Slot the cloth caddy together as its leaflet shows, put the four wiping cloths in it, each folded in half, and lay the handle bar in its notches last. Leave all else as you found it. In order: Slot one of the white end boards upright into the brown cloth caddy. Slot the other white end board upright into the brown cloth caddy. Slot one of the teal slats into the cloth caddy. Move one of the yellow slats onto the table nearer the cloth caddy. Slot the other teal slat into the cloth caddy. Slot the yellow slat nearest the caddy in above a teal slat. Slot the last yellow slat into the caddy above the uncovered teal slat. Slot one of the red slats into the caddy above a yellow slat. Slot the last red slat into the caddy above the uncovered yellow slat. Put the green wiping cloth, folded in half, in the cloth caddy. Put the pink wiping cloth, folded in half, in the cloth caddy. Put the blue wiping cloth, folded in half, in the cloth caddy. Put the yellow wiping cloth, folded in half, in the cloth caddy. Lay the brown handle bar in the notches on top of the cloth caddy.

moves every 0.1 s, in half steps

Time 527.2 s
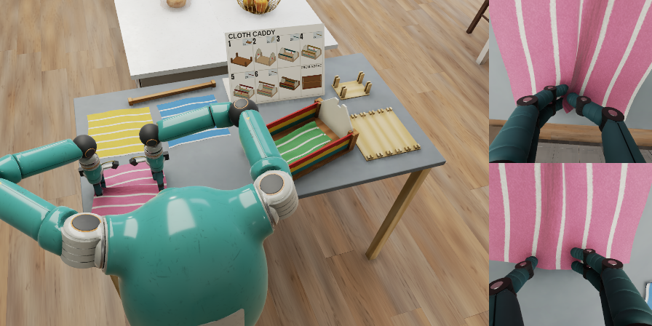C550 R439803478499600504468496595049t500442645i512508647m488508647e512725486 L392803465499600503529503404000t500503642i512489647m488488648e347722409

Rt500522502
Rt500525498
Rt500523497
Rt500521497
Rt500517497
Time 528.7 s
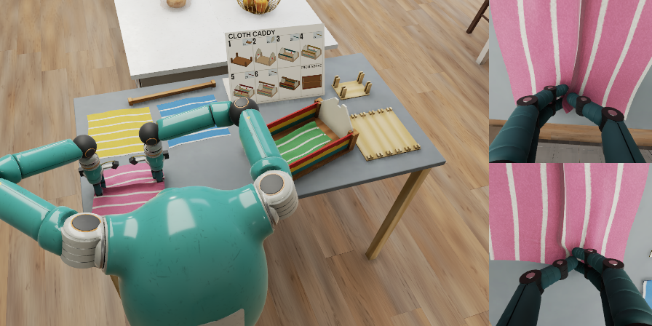C550 R439801479499600504468496595000t500502639i512510647m488510647e512724486 L392803465499600503529503404000t500503642i512489647m488488648e347722409

hold
hold
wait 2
Rt500489506
Rt500484505
Rt500484505
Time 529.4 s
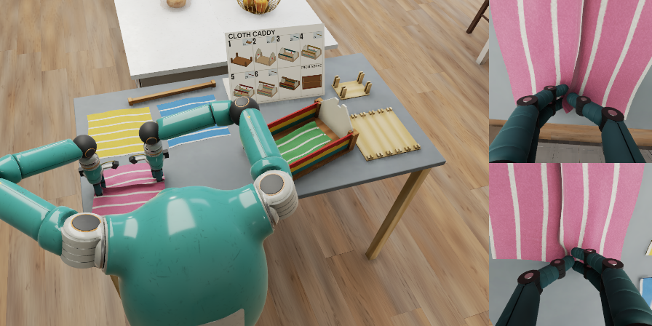C550 R439800479499600505468495595000t500494643i512509647m488509647e513724486 L392803465499600503529503404000t500503642i512489647m488488648e347722409

Rt500485503
Rt500485502
Rt500485501
Rt500485500
Rt500485499
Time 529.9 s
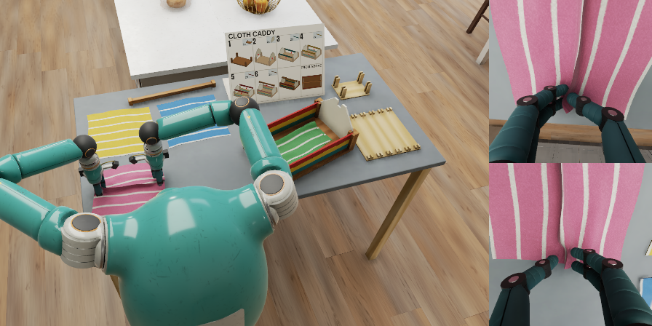C550 R439800479499600505468495595021t500471646i512508647m488508647e513724486 L392803465499600503529503404000t500503642i512489647m488488648e347722409

Rt500489499
hold
hold
hold
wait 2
R499502503
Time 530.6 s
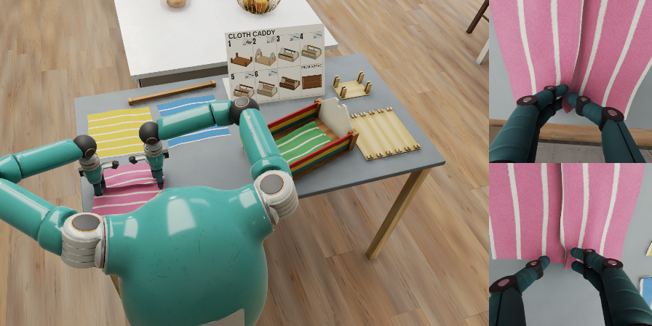C550 R439800479499600505468495595031t500460645i512508647m488508647e513724486 L392803465499600503529503404000t500503642i512489647m488488648e347722409

hold
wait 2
R500502500
R500506500
R498510501
R498510501
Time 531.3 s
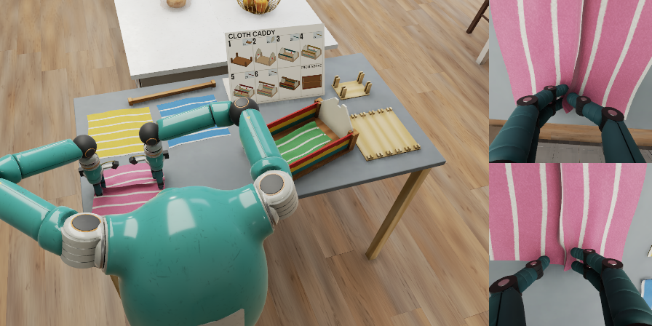C550 R439801479499600505468495595031t500460645i512508647m488508647e512725486 L392803465499600503529503404000t500503642i512489647m488488648e347722409

R500510500
R501508502
R499508503
R498510501
R500512500
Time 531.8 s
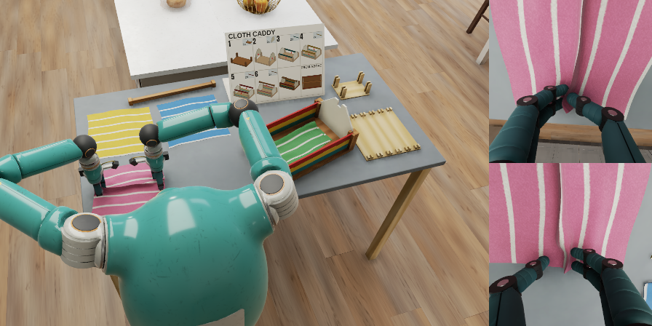C550 R439803479499600505468495595032t500459645i512508647m488508647e512726486 L392803465499600503529503404000t500503642i512489648m488488648e347722409

hold
hold
hold
R500508500502500499500
hold
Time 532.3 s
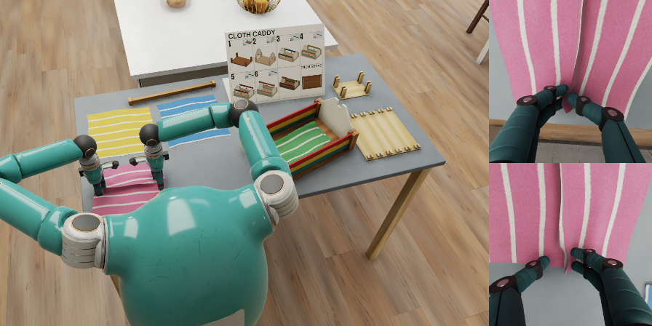C550 R439803479499600504468496595031t500460645i512508647m488508647e512726486 L392803465499600503529503404000t500503642i512489648m488488648e347722409

R500508500500500500500
R500508500497500499500
hold
R500508500
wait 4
Rt500515501
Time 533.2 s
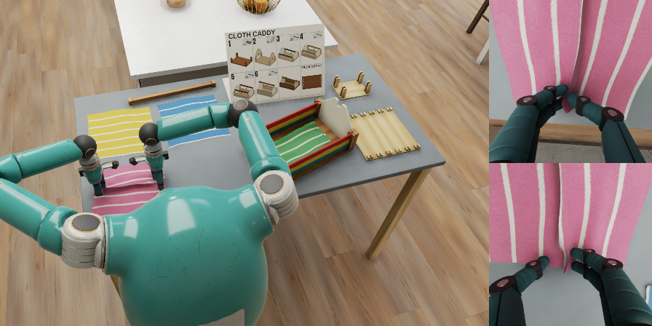C550 R439803479500600502468498595031t500459645i512508646m488508646e512726486 L392803465499600503529503404000t500503642i512489648m488488648e347722409

hold
Rt500519498
Rt500520497
Rt500520497
Rt500517496
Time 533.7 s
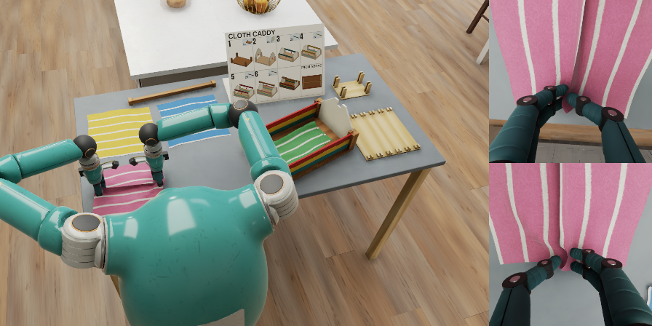C550 R439803479500600502468498595010t500479644i512507646m488507646e512727486 L392803465499600503529503404000t500503642i512489648m488488648e347722409

Rt500516497
Rt500516496
Rt500515496
Rt500515495
Rt500514495
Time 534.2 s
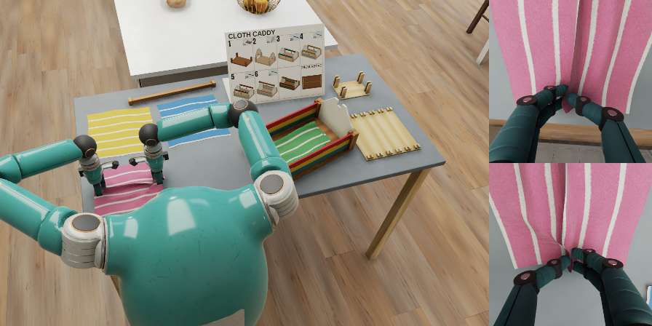C550 R439803479500600502468498595000t500492643i512508646m488509646e512726486 L392803465499600503529503404000t500503642i512489648m488488648e347722409

hold
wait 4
R500506504t500495502i500496500m500499500 L499496503500500500500t500508504i500507499m500503499
R500504504i500495500 L500490504502500499500
Ri500495500 L500490504i500508499
Ri500495500m500501500 Li500507499
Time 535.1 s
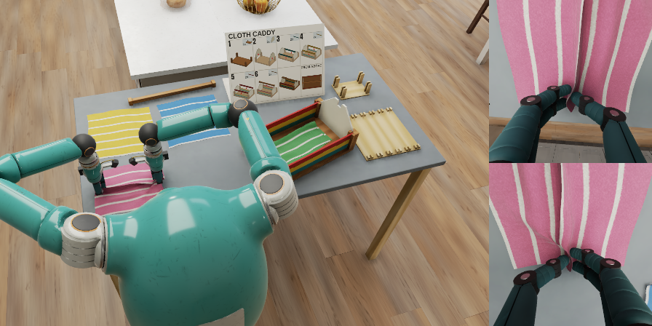C550 R438803479500600503468497595001t500489645i512506647m488509646e512726486 L392801465499600504529504404001t500510645i512494647m488490647e346721408

Ri500495500 Lt500497499i500504498m500504498
Rt500504499i500496498m500497499 Lt500487495i500509495m500511496
Rt500513495i500490495m500490496 Lt500479489i500515491m500516492
Rt500520490i500484491m500483493 Lt500478488i500518490m500517492
Rt500522488i500482490m500482492 Lm500517492
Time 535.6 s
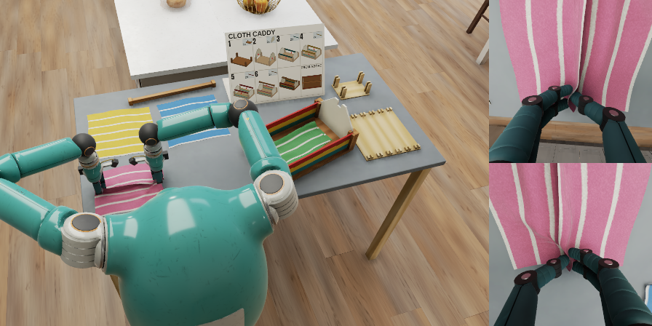C550 R439803479500600503468497595000t500490645i512504647m488507646e512726486 L392801465499600504529504404000t500508645i512495647m488493646e346721408

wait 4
R500502500 L500500500
R500498500 L500494500
R502492499 L500488500
R502484499 L500484500
R500480500 L499482498
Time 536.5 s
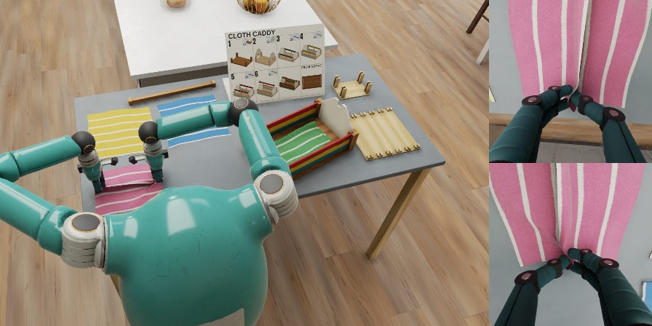C550 R439801479500600502468498595000t500491645i512504646m488505646e512725486 L392798465499600504529504404000t500508645i512495647m488493646e346720408

R500480500 L497482499
R500478500 L500480500
R500472500 L500476500
R500466500500502500500 L500470500
R500460500 L500462500
